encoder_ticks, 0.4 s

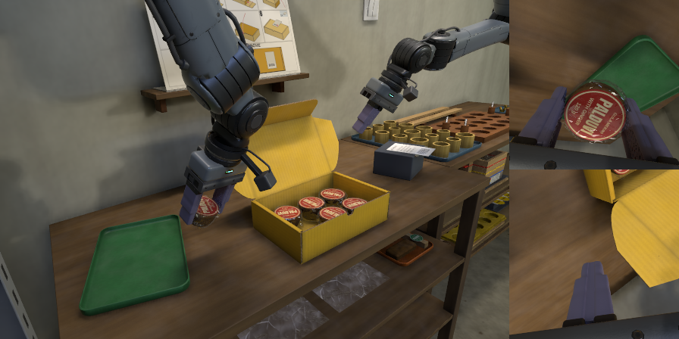R joints 3 50 -72 133 3 -58 95, 241 -61 167, 38 39 -84, 18 86 48, 0. L joints 42 87 -118 125 14 -48 88, 230 436 117, 40 21 -89, -16 97 15, 60. Torso joints 595. Base. Camera -244 669 390, 74 -56 -36, -62 -78 -7
2086,2616,1234,3563,2082,1389,3132,0,2531,3043,704,3466,2204,1497,3048,60,595,0,0,2048

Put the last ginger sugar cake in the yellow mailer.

2087,2615,1235,3563,2082,1389,3132,0,2502,3054,698,3554,2115,1501,2854,57,595,0,0,2048
